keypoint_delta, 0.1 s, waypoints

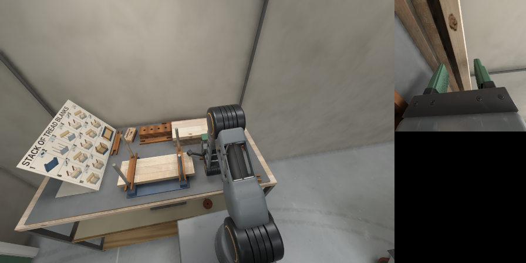R 42 635 555, -17 2 99, 0 -100 2, 54. Base. Head -12 46. Camera 727, 0 72 70, 100 0 0

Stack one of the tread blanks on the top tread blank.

R498499511500500500500500500 B500500500 E500500
